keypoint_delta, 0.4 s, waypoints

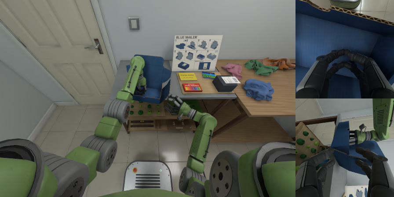R 134 542 394, -79 10 60, -4 -99 12, 54, tips 18 -35 146, 18 35 147, -18 36 146, -18 -35 147. L -53 584 524, 4 100 -1, -100 4 -2, 0, tips 18 5 144, 18 -4 145, -18 -5 145, -18 5 144. Base. Camera 1460, 0 79 62, 100 0 0

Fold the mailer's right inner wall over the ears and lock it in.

R460495510499500500501500500t500500500i500499500m500500500r500500500 L500520502500500494500500494t500479488i500532479m500532480r500470480
